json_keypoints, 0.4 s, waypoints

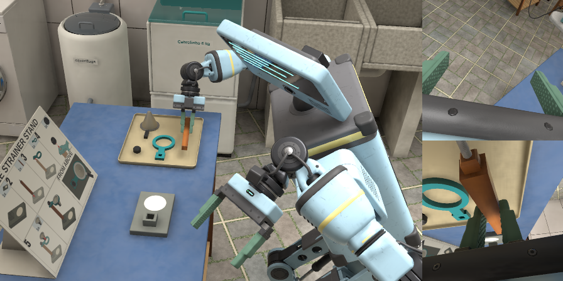R 466 -332 59, 3 57 -82, -100 -2 -5, 19. L 337 487 391, 62 54 -56, 65 -76 -1, 110. Base. Camera 340 1121 1091, 2 -80 -59, -100 -5 3
{"right": {"points": [461.9, -400.8, 157.3, 485.5, -332.1, 59.8, 446.6, -332.7, 57.7]}, "left": {"points": [262.7, 421.3, 458.2, 379.9, 437.5, 390.3, 294.8, 535.8, 391.3]}, "base": [0.0, 0.0, 0.000]}

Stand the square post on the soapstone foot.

{"right": {"points": [449.3, -366.0, 194.3, 471.2, -292.3, 101.5, 453.4, -298.9, 94.3]}, "left": {"points": [262.8, 421.2, 458.1, 380.1, 437.4, 390.3, 295.1, 535.7, 391.2]}, "base": [0.0, -0.2, 0.000]}
